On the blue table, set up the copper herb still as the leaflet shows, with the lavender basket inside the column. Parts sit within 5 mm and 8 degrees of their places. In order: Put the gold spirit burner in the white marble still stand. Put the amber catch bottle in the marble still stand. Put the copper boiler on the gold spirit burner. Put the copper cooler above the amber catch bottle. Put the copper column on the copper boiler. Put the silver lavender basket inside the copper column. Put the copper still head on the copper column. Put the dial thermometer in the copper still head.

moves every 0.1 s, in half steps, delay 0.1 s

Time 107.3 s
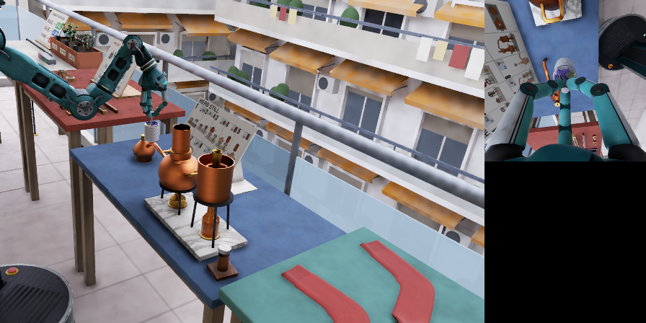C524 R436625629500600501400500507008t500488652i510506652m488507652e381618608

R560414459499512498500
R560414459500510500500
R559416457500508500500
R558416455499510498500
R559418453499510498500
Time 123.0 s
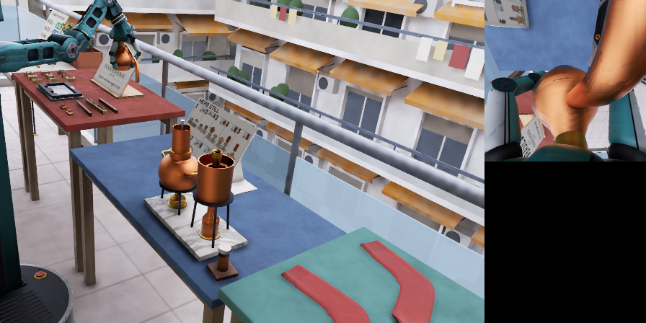C524 R399603685496600499400496493063t500459651i533519652m465520651e355583639

Rt500513497i462491483m538492484 B501501429
Ri462491483m538492484 B501501435
Ri462491483m538492485 B501501442
Ri462491483m538492485 B501501450
R496498501i462491483m538492485 B501501457
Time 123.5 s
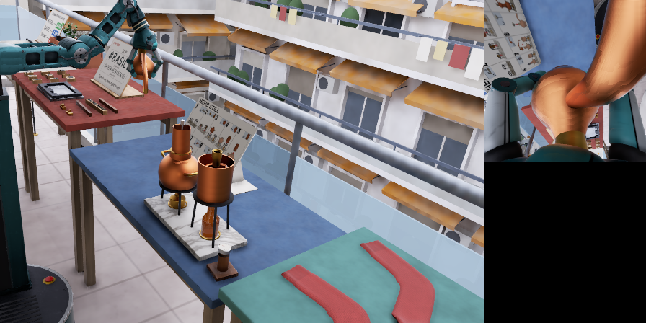C524 R420603660496600500401496515063t500459651i533519652m466520651e368583625

Ri462491483m538492484 B501501467
Ri462491483m538492484 B501501476
R498496501i462491483m538492485 B501501487
R499496503499498498500i462491483m538492485 B502501496
Ri462491483m538492485 B506501503
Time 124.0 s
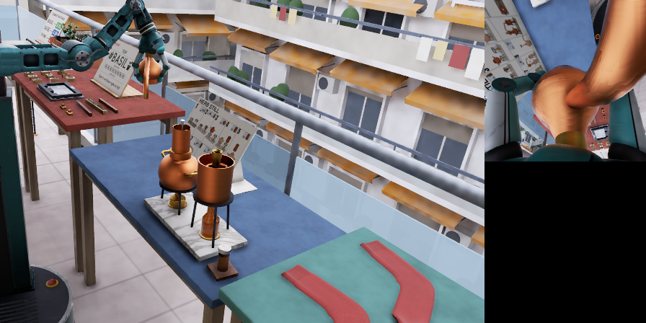C524 R425603653497600501402497520063t500459651i533519652m466520651e371583619

Ri462491483m538492484 B513501507
R499498496498500501500i462491483m538492484 B521501507
Ri462491483m538492485 B528501507
Ri462491483m538493485 B535501507
Ri462491483m538492485 B542500510
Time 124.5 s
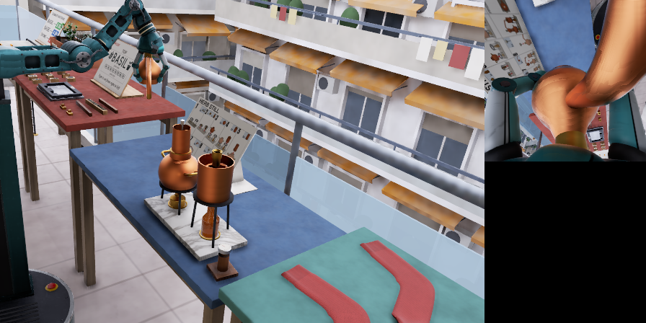C524 R425603650496600500401497514063t500459651i533519652m466520651e374583613

R501498497500500500500i462491483m538492484 B548500512
Ri462491483m538492484 B553500517
Ri462491483m538492485 B558500521
R499498498i462491483m538493485 B562500524
Ri462491483m538492485 B566500528
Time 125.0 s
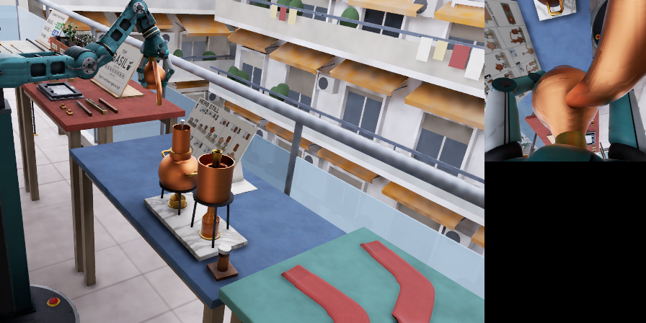C524 R434603633496600500400496504063t500459651i533519652m466520651e385583593

Ri462491483m538492484 B569501531
Ri462491483m538492484 B571501533
Ri462491483m538492485 B572501534
Ri462491483m538493485 B571501534
Ri462491483m538493485 B571501535
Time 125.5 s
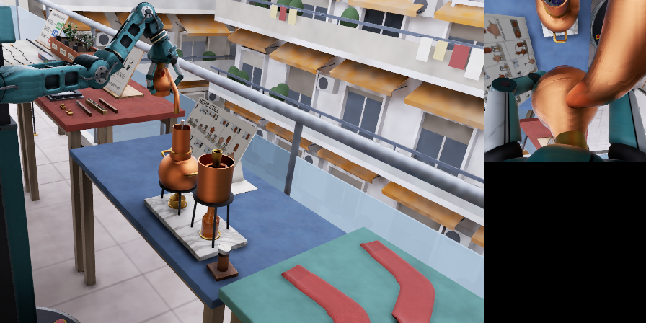C524 R443603617496600499400496493063t500459651i533519652m466520651e401583570

Ri462491483m538492484 B570501535
R498498501i462491483m538492484 B568501535
Ri462491483m538492484 B564501534
Ri462491483m538493485 B561501532
Ri462491483m538493485 B556501530
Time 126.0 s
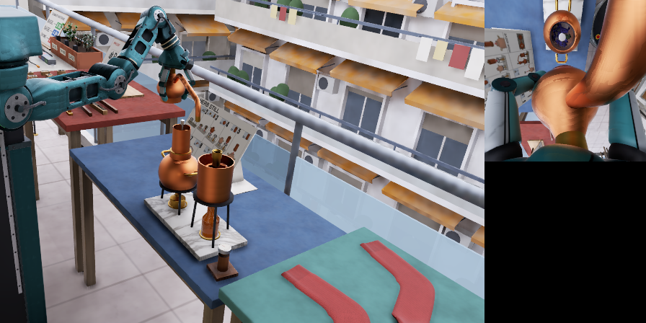C524 R455603602496600499402496481063t500459651i533519652m466520651e418583550

Ri462491483m538493485 B551501527
Ri462491483m538492484 B546501524
Ri462491483m538492484 B539500520
Ri462491483m538493485 B532500516
R498498501i462491483m538493485 B525500513
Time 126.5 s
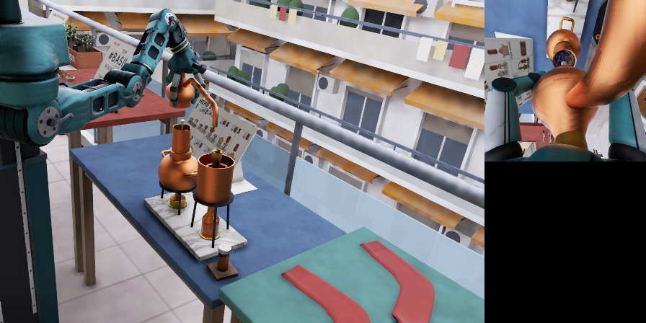C524 R463603593496600499404496472063t500459651i533519652m466520651e431583539

Ri462491483m538493485 B518500510
Ri462491483m538492484 B510500506
Ri462491483m538492484
Ri462491483m538493485
Ri462491483m538493485
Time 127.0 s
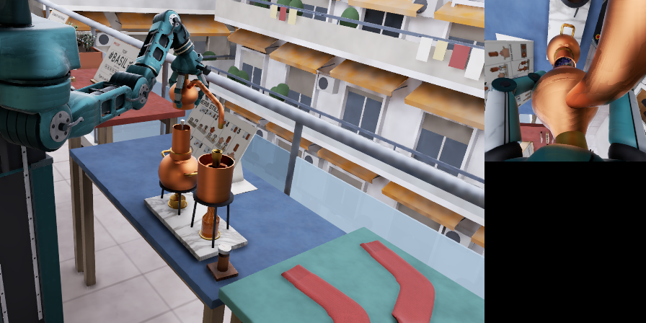C524 R464603592497600499404496471063t500459651i533519652m466520651e433583536

R499496498i462491483m538493485
Ri462491483m538492484
Ri462491483m538492484
Ri462491483m538493485
Ri462491483m538493485
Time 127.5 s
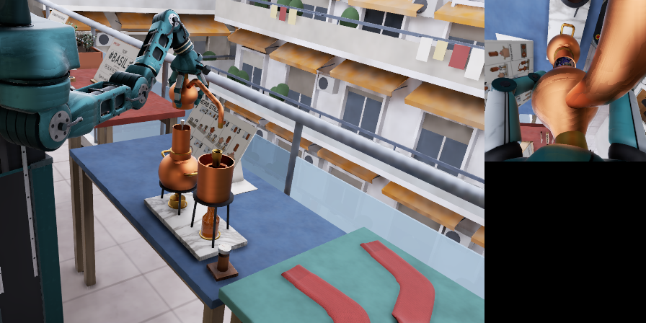C524 R464603592497600499404496471063t500459651i533519652m466520651e433583536

Ri462491483m538493485
Ri462491483m538493484
R499504498i462491483m538493484
R501520497i462491483m538493484
R501532496i462491483m538493485
R501532496i462491483m538493485
